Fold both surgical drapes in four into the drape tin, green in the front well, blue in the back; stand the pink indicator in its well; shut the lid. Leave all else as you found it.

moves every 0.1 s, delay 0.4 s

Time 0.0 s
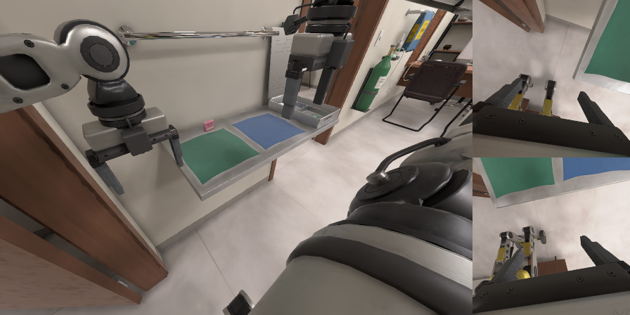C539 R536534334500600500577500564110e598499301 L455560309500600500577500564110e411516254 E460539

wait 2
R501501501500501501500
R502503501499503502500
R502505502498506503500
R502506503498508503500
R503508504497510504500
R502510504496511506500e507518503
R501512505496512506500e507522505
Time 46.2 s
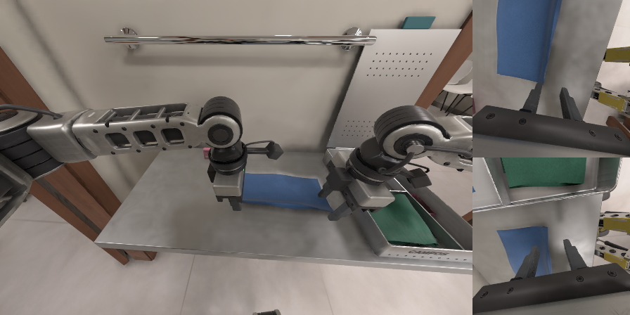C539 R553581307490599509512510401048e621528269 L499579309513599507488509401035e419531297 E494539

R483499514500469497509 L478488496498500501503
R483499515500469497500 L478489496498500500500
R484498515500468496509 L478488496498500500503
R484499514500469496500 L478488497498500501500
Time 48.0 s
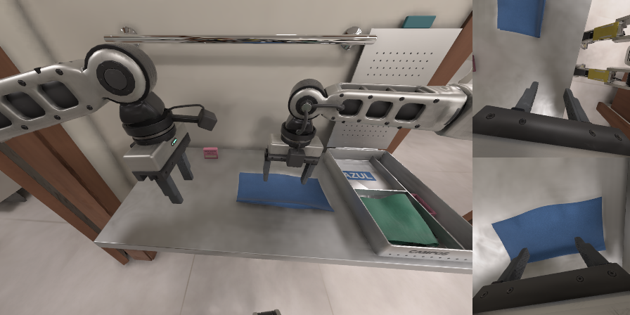C539 R532579324500600500599500488090e599522296 L472564304512599499488500401050e398527285 E494539

R500522498
R500520499
R500514500
R500510500
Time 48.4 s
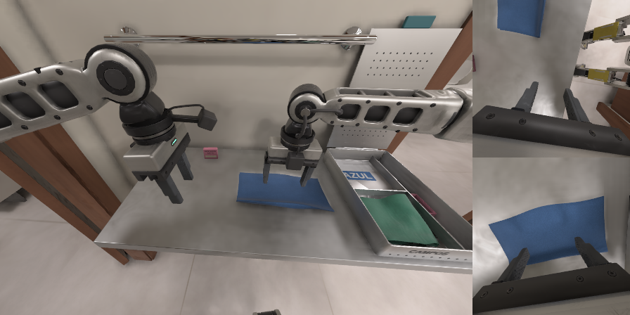C539 R533584324500600500599500488090e599524296 L472564305512599499488500401050e398526285 E494539

R500507500
R500504500
R500502500500500500489
hold
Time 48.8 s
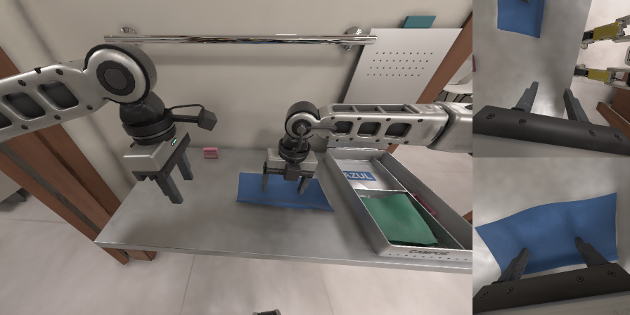C539 R533591324500600500599500488090e599527296 L472564304512599499488500401050e398527285 E494539

R500502501500500500490
R500502501500500500490
R500502500500500500490
R501502500500500500490
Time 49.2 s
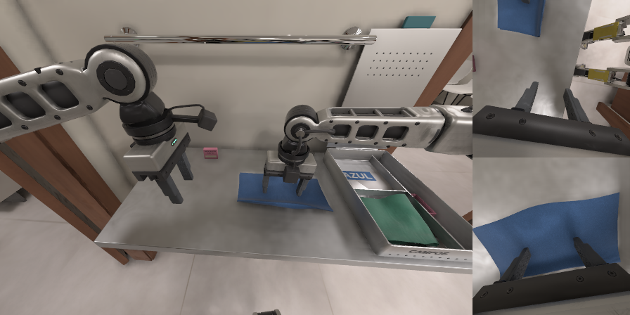C539 R532591324500600500599500488079e599528297 L472564305512599499488500401050e398527285 E494539

R501502500500500500490 L500500500
R500502500500500500490
R500502499500500500490
R500502500500500500490
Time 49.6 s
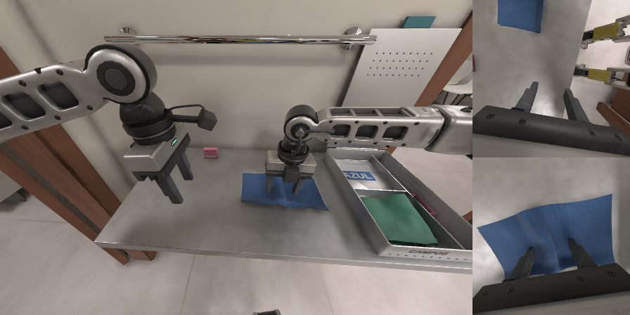C539 R532591324500600500599500488059e599528297 L472564305512599499488500401050e398527285 E494539

R501502500500500500490
R501502500500500500490
R500502499499500500490
R500502500499500500490
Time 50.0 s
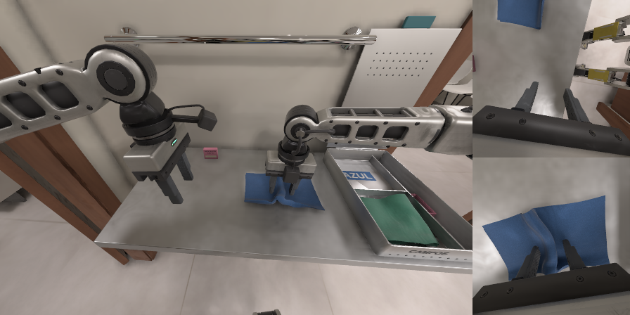C539 R532591324500600500599500488039e599528297 L472564304512599499488500401050e398527285 E494539

R500502500500500500490
R501502500500500500490
R501501499500500500492
R501496499500500499494
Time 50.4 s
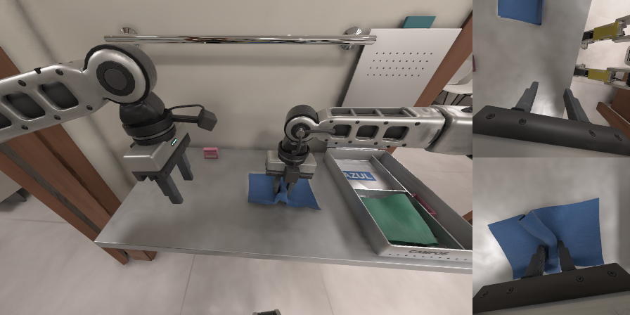C539 R532591324500600500599500488019e599528297 L472564304512599499488500401050e398527285 E494539

R500490500500500499495
R499480500
R501472500e500485498
R503468503
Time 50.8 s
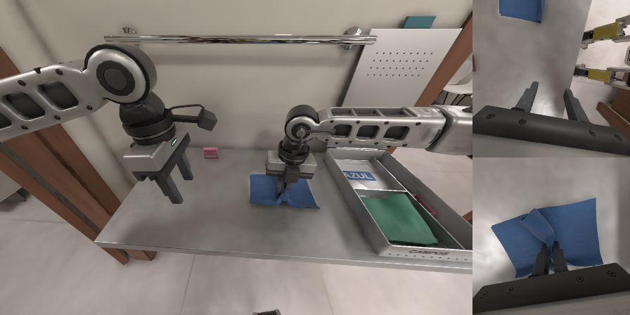C539 R533591324500600500599500488006e599528296 L472564304512599499488500401050e398526285 E494539

R507468507
R515469516500499500490
R523471523
R527474527500499500500
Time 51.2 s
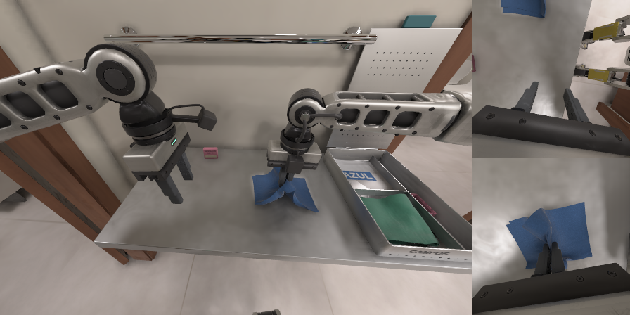C539 R533580324500600500599500488004e599522296 L472564304512599499488500401050e398526285 E494539

R528477528500498500500
R524482524
R518487519
R511492512
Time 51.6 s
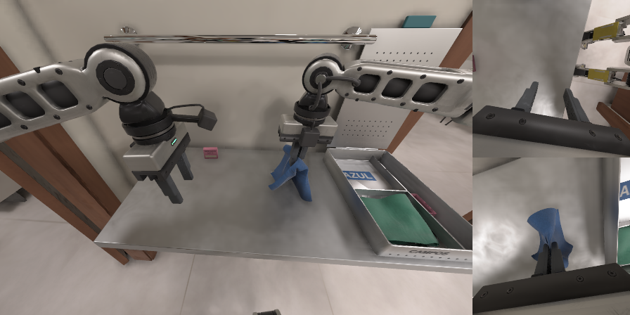C539 R542567333500600500599500489004e602519293 L472564304512599499488500401050e398526285 E494539

R505496506
R502498502
hold
hold
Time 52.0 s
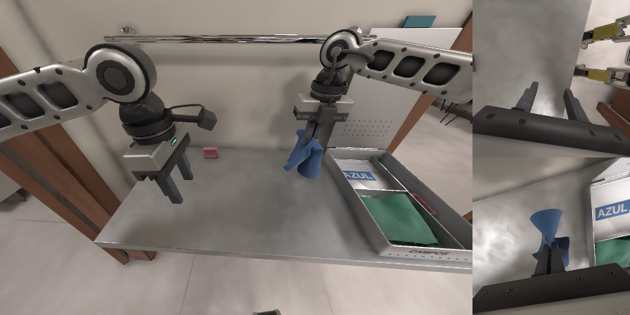C539 R550561341500600500600500491004e602518292 L472564304512599499488500401050e398526285 E494539

hold
hold
hold
hold
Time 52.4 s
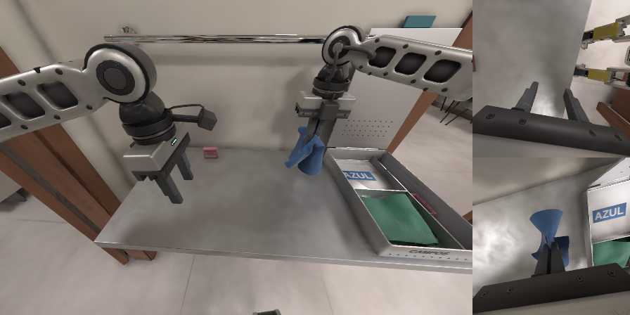C539 R551560342500600500600500491004e602517292 L472564304512599499488500401050e398526285 E494539

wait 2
R509501499
R520502498
R534504496
R545506495500499500500e524504476
R548507495500499501500
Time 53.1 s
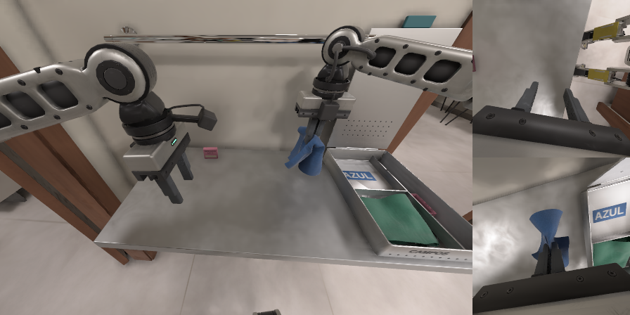C539 R551560342500600500600500491004e603518292 L472564304512599499488500401050e398526285 E494539

R546507495500500503500
R543509496500500504500
R539512497500500505500
R535515497501500506500
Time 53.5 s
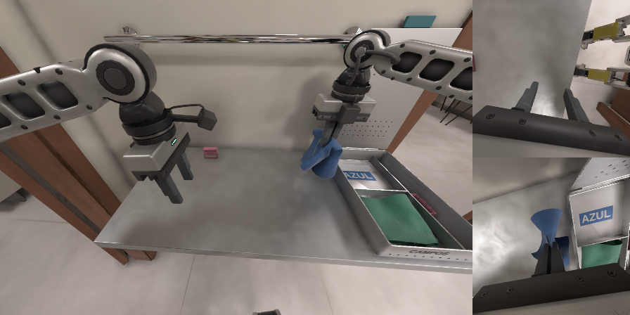C539 R567563340499600500600501491004e612520282 L472564304512599499488500401050e398526285 E494539

R532516498501500506500
R529519498500500505500
R525521498500500505500
R520522498501500505500
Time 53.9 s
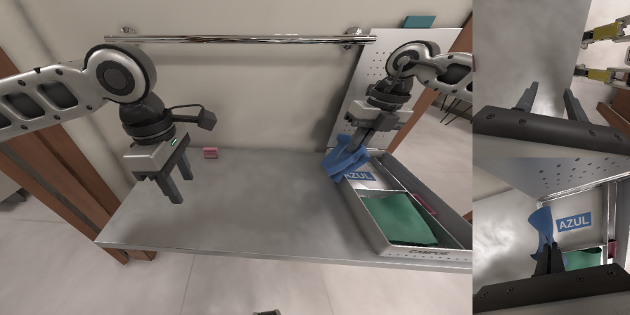C539 R585567338492600501599508491004e620525272 L472564304512599499488500401050e398527285 E494539

R516523498501500504500
R512523499500500503500
R508521500500500501514
R506515500
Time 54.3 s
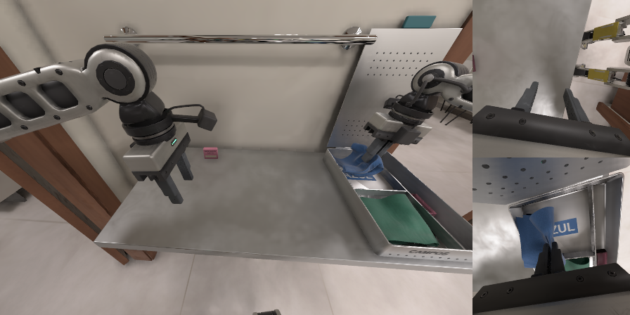C539 R597576337484599501598516492004e623529266 L472564304512599499488500401050e398526285 E494539

R505508499500500500518
R504497498500500498500
R501487497500500495515
R496481492499500491500
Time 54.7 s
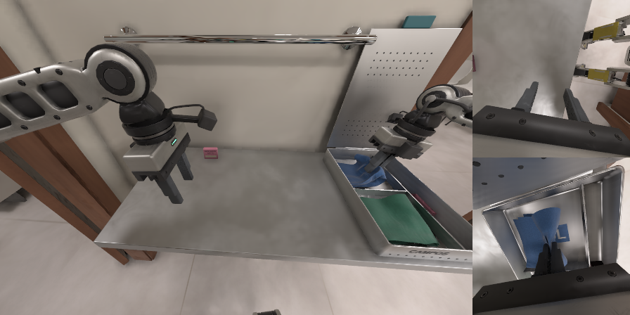C539 R602585337480598502598520492018e623531264 L472564304512599499488500401050e398526285 E494539

R492482486499500489525
R488490482499500490500
R486501482499500492500
R490513488500500495500
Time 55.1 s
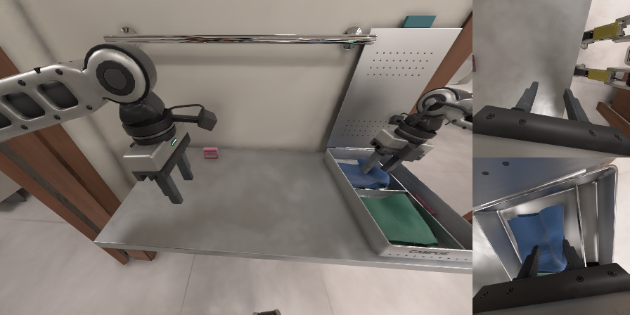C539 R603583336485599501599515492045e624530264 L472564304512599499488500401050e398526285 E494539

R495522495
R498523499
R499518500
R500511500
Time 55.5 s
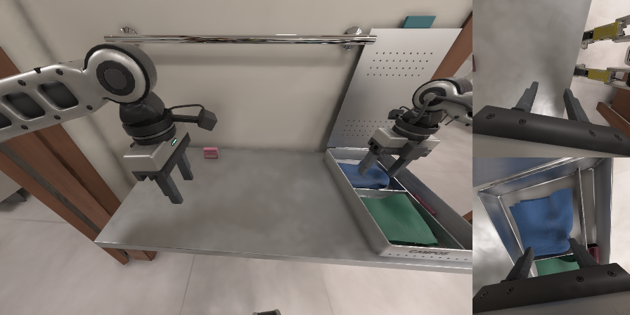C539 R597580329499600500600501492070e625530261 L472564304512599499488500401050e398526285 E494539

R500506500
hold
hold
hold
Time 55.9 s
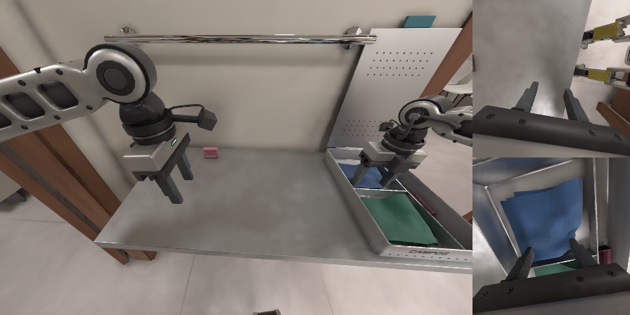C539 R597589328500600501600500492070e625531261 L472564304512599499488500401050e398526285 E494539

hold
R500494500
R500485500
R500472500
R498462501e498491502
R491459502e497489507
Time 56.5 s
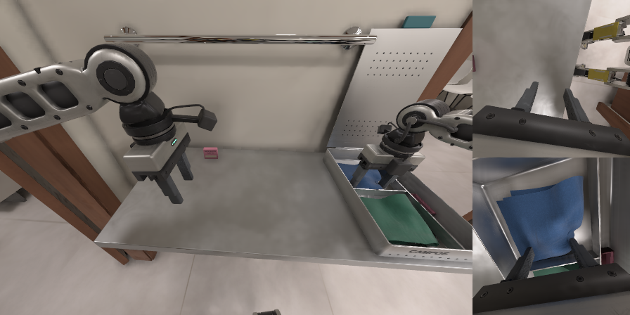C539 R597589328500600501600500492070e625531261 L472564304512599499488500401050e398527285 E494539

R482462503e495488511
R468474506502500500500
R456485509503500499500
R450492510503499500500
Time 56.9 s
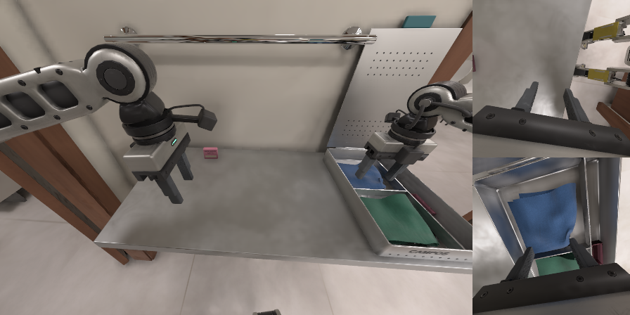C539 R596576328500600501600500492070e624528262 L472564304512599499488500401050e398526285 E494539

R449495511504499500500
R449496510504499500500
R448496510504499500503
R449496510504500500500
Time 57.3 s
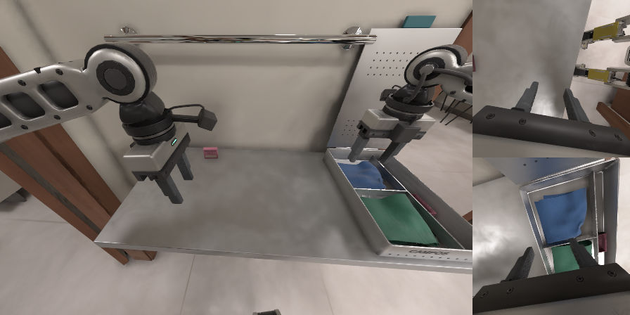C539 R581566331501600504600500492070e619524272 L472564304512599499488500401050e398526285 E494539

R449496511504500500500e472490529
R449496511504499501500e468487528
R449496510504499500500
R449496510504499500500
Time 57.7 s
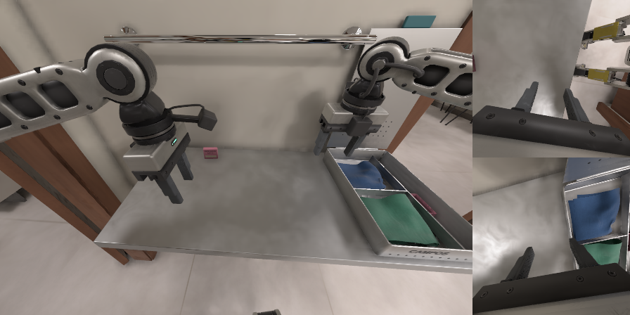C539 R558564336501600509600500493073e610520285 L472564304512599499488500401050e398526285 E494539

R449496510503499500500 L499500500
R449495510504499501500 L492500499500499500500
R449495510504499501500 L482500498500498500500
R449496510504500500500 L468500497500496500500
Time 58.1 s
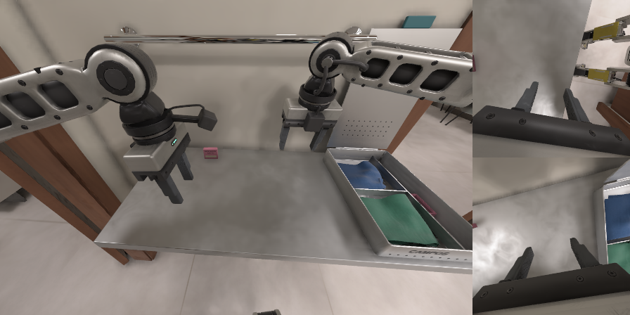C539 R536562340501599515600499494073e595516297 L472564304512599499488500401050e398526285 E494539

R449496510504500500500 L457500496500495500500
R448495510504499500500 L451500495500495500500e467502462
R449495510504499500503 L451500495500495500500e471500460
R449497511504499500500 L451500496499494500500
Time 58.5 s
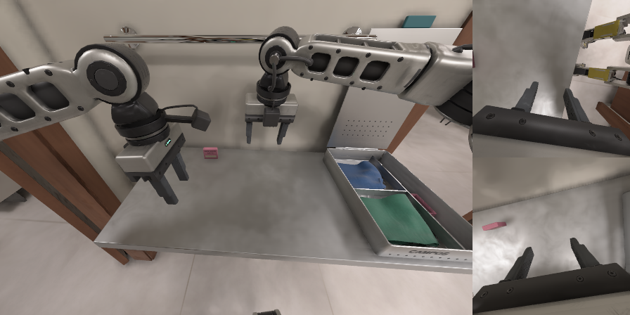C539 R514560345501598520600500495073e576513306 L467564304512599499490500401050e392527280 E494539

R451500512504499500500 L451500496499494501500
R461511516504499500500 L452499496500495501500
R475525520 L454500496500495500500
R489530521 L461500496500495500500
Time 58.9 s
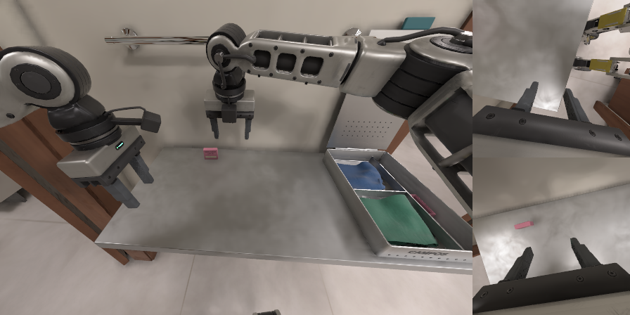C539 R491558349501597525600500495076e554512309 L446564302512599500498500400050e379528263 E494539

R498527517 L470500497500496501500
R501518510 L482500498
R501509505 L492500500
L497500500
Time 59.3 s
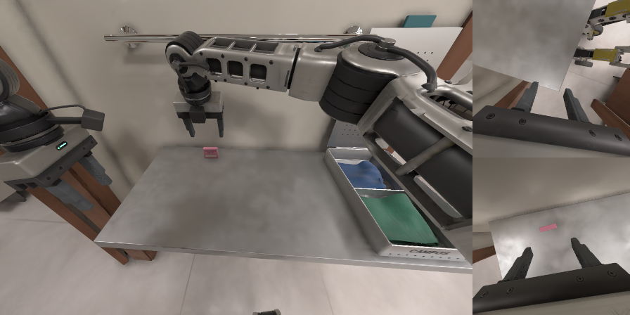C539 R476564357502596529600500496076e539517308 L425564300513599501506500400050e372530247 E494539

hold
hold
R500500500
hold
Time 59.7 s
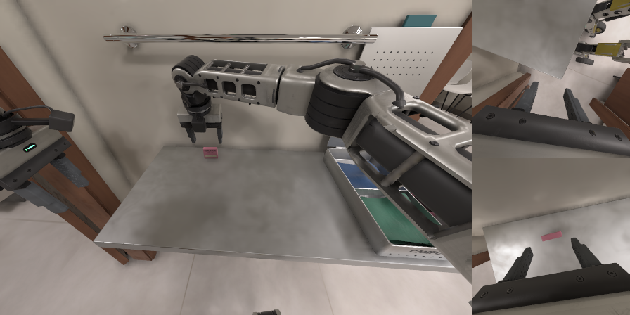C539 R476571360501596529600500496076e538520309 L418564300512599501509500400050e371530243 E494539

hold
R500504502500500500497
R501509503500499500494
R501516506500498500500
R501519508500497500500
R500519507
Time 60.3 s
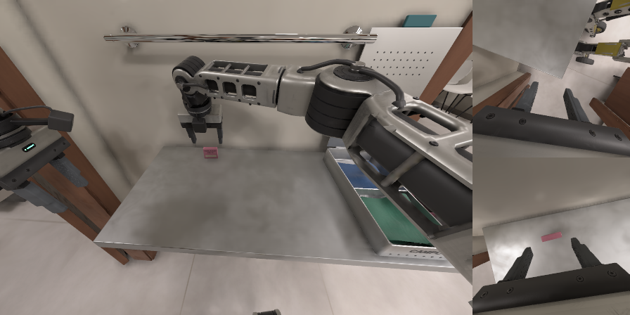C539 R476571361501596529600500496075e538520309 L418564300512599501509500400050e371530243 E494539

R500516505
R500513504
R500510503
R500506502
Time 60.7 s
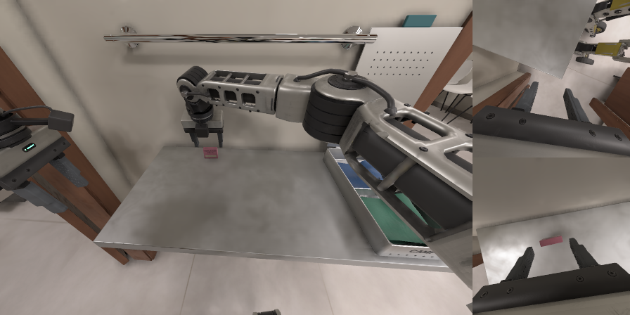C539 R477578363500596529600500500070e538525309 L418564300511599501509500400050e371530243 E494539

R500502501500500500477
R500501500
R500501500
R500502500
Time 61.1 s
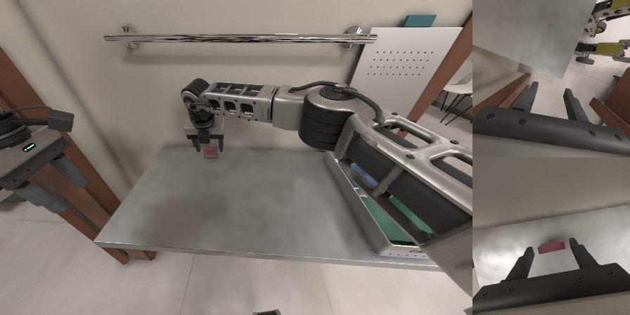C539 R477583365500596529600500500070e537527309 L418564300512599501509500400050e371530243 E494539

hold
hold
R500501500
R500497499
R500491497
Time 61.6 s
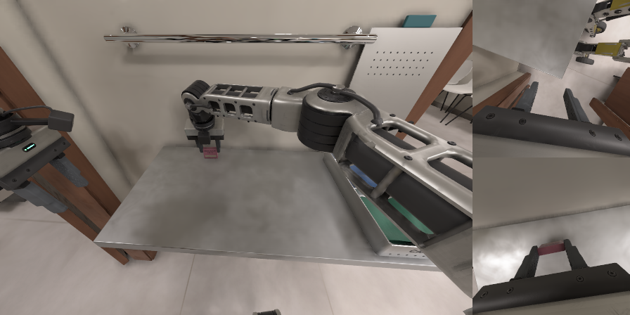C539 R477584365500596529600500500049e537527309 L418564300512599501509500400050e371530243 E494539

R500483493
R500477488
R499475478
R498475469
R498477464
R498479465
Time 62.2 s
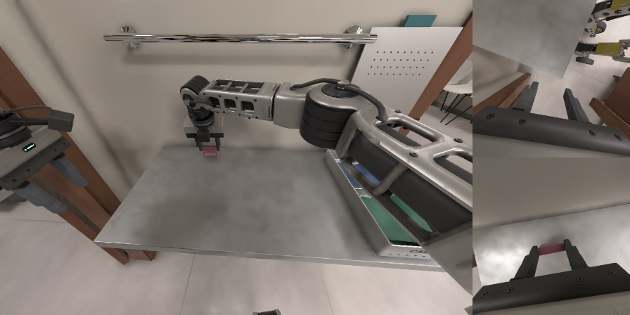C539 R477579363500596529600500500049e539523309 L418564300512599501509500400050e371530243 E494539

R498483470500500500500e506484498
R498487476
R499492485
R500496493
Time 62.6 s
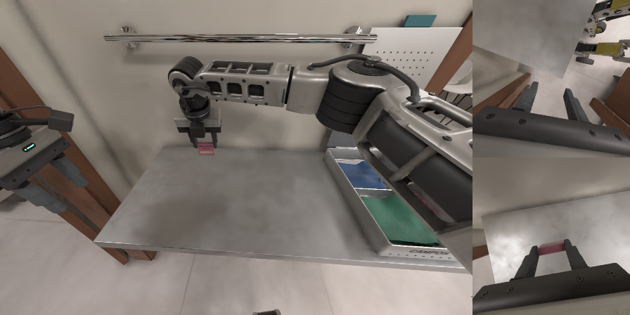C539 R476568349500596530600500500049e544516309 L418564300512599501509500400050e371530243 E494539

R500498498
hold
hold
hold
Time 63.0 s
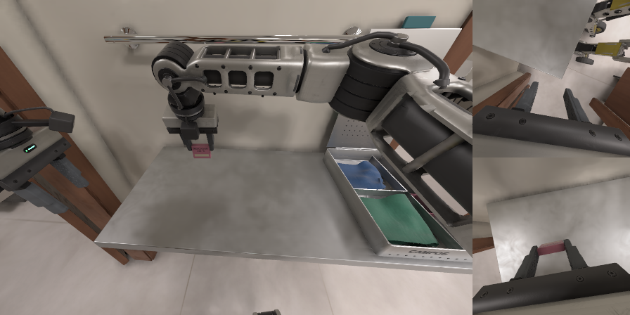C539 R475564341500595530600500500049e546513308 L418564300512599501509500400050e371530243 E494539

B500500496
B500500483
B500500465
R502501500 L501500501 B500500450
B500500440
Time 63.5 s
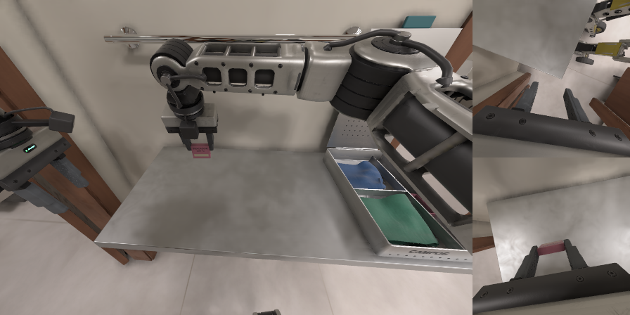C539 R475563340500596530600500500049e546513308 L418564300512599501509500400050e371530244 E494539

R501500500 L501500501 B500500437
B500500441
B500500451
B500500466
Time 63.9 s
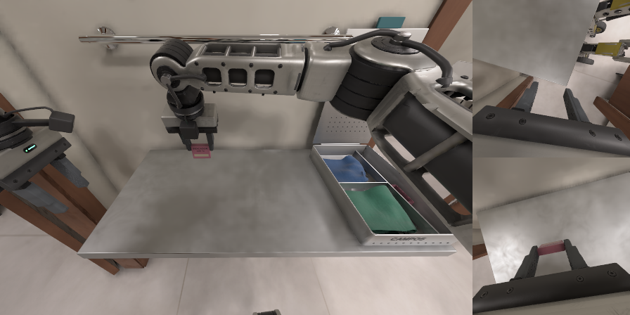C539 R475563340500596530600500500049e548513307 L418564300512599501509500400050e372530247 E494539

R499500500 L499500499 B500500484
R498500500
L499500499
hold
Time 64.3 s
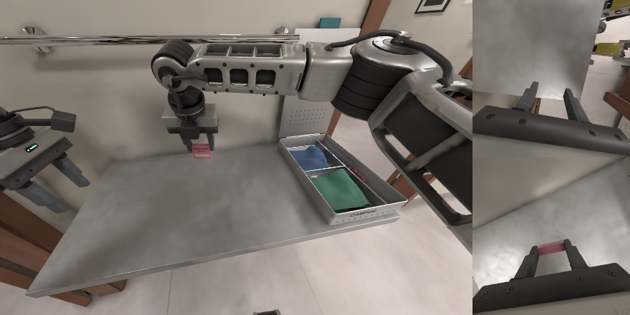C539 R475563340500596530600500500049e547513308 L418564300511599501509500400050e371530245 E494539

hold
R509500500500503500500
R520501501500507500500
R534501501500512500500
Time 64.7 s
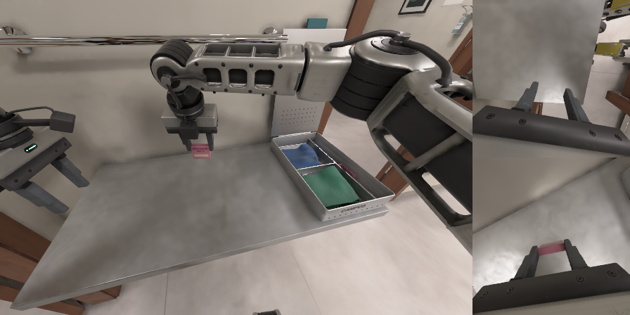C539 R475563340500596530600500500049e546513308 L418564300511599501509500400050e371530243 E494539

R545502501500515500500
R551502502500517500500
R553502502500518500500
R552502501500518500500
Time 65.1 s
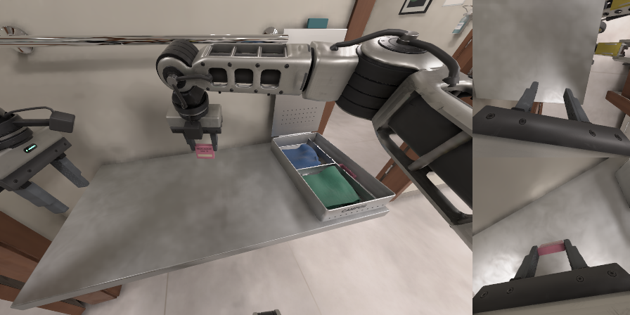C539 R481564340502596530600500493049e552512309 L418564300512599501509500400050e371530243 E494539

R552502501499518500500
R552502501499518499500
R552502501500518499500
R552502501500518500500
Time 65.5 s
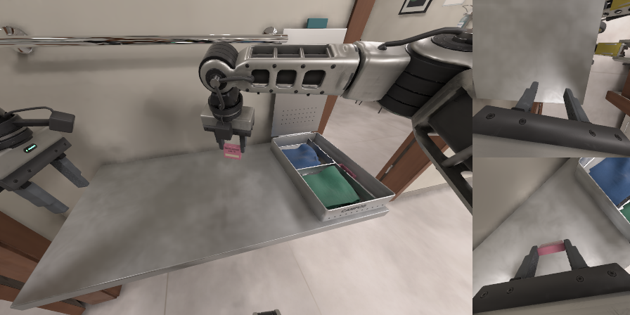C539 R503564341509595528595501467049e570512307 L418564300512599501509500400050e371530243 E494539

R551502501500518500500
R551502501500518499500e531501483
R552502501500518499500e530501481
R552502501500518500500
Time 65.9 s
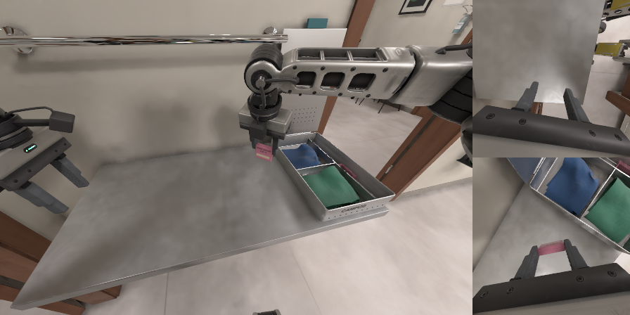C539 R526565341517595525582500443049e586514302 L418564300512599501509500400050e371530243 E494539

R551502500500518500500
R551502500500518500500
R551502501500518500500
R550502501499517500500
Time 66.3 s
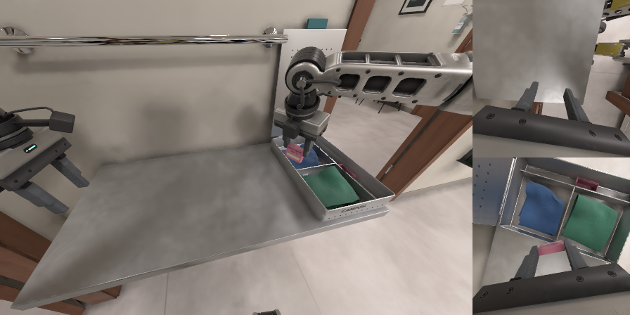C539 R549566342523595519564500423049e600515293 L418564300512599501509500400050e371530243 E494539

R548502500499516499500
R540502500500514499500
R531501501501511500500
R519500501500507500500
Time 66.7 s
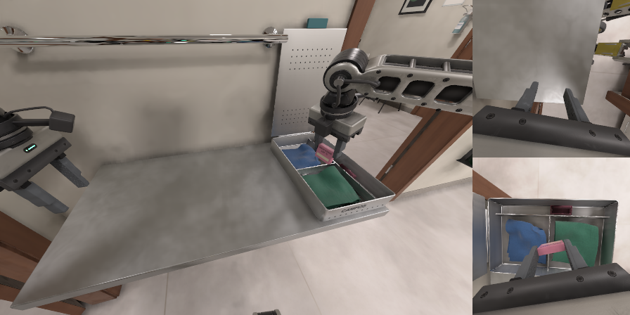C539 R571567342526596512541500409049e610518285 L418564300512599501509500400050e371530243 E494539

R509500500
R503500500500501499500
hold
hold
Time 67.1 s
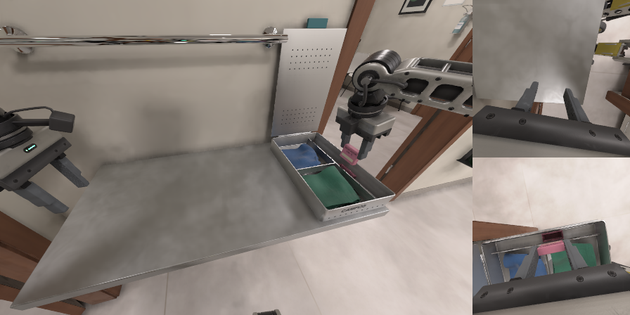C539 R587568342528596507522500403049e614520280 L418564300512599501509500400050e371530243 E494539

R500504500
R500508501
R500514501e500500500
R500518501
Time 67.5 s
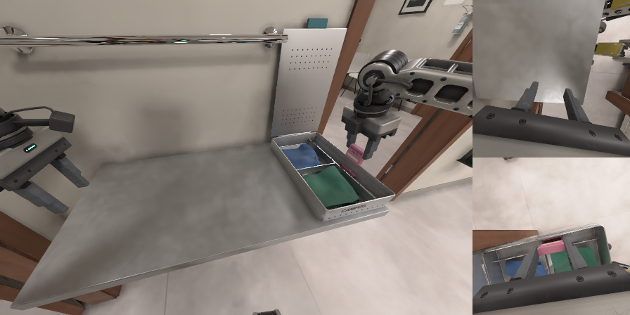C539 R588568342529595506521500402049e614521280 L418564300512599501509500400050e371530243 E494539

R500519501
R500518500
R500513500
R500510500
